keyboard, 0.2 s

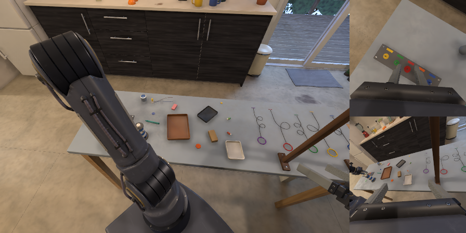R 385 416 148, -28 53 80, 94 33 11, 110. L -331 616 507, -13 92 37, 94 0 34, 35. Camera 1419, 0 78 62, 100 0 0

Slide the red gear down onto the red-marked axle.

L> d4 r35 s9
